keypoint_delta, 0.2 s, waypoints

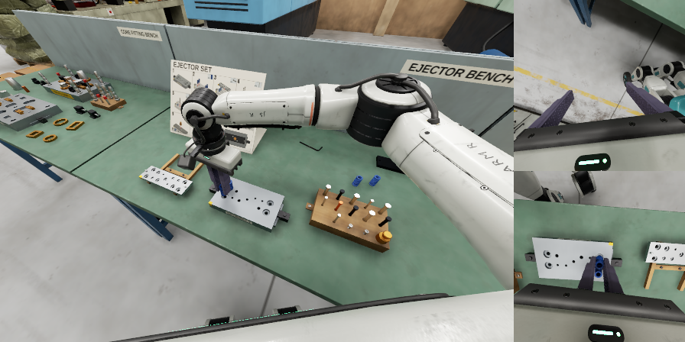R -103 425 303, 0 100 1, -88 0 47, 18. L -546 270 17, 0 100 0, 99 0 12, 128. Base. Head -7 49. Camera 495, 0 75 66, 100 0 0

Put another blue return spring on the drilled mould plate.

R500507501484500508516500492 L500500500 B500500500
